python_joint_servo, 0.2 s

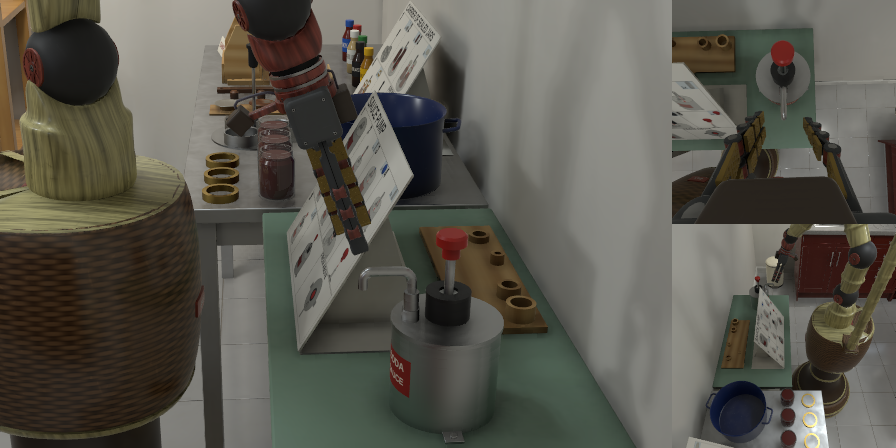R joints 43 -4 29 111 26 35 -72, 440 -284 1053, 32 4 -95, 15 -99 1, 60. Torso joints 242. Camera 462 -1364 1510, -4 92 -39, 100 4 1
arm.servo_j([0.749, -0.077, 0.503, 1.941, 0.459, 0.602, -1.254])
arm.gripper.move(0.060)
torso.move(0.242)

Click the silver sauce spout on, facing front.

arm.servo_j([0.849, -0.166, 0.526, 1.984, 0.602, 0.651, -1.450])
arm.gripper.move(0.061)
